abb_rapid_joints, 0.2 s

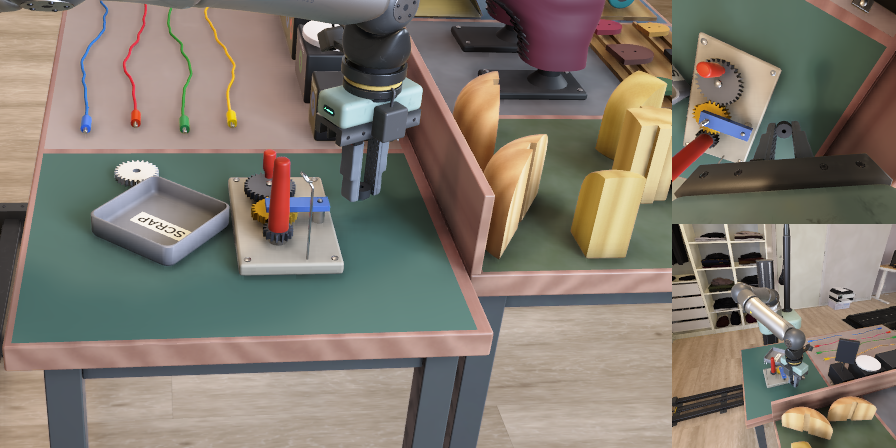R joints 38 67 66 79 -62 73 -87, 657 -43 44, 0 0 -100, 88 48 0, 21. Torso joints 454. Camera 426 -1066 642, 17 83 -53, 99 -15 8
MoveAbsJ [38.4,67.4,66.0,78.7,-62.1,73.2,-87.3], vmax, fine, tool0;
g_MoveTo 20.9;
Set_torso [453.5];

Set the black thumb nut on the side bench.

MoveAbsJ [37.2,68.6,64.7,77.2,-62.3,72.4,-85.3], vmax, fine, tool0;
g_MoveTo 0.0;
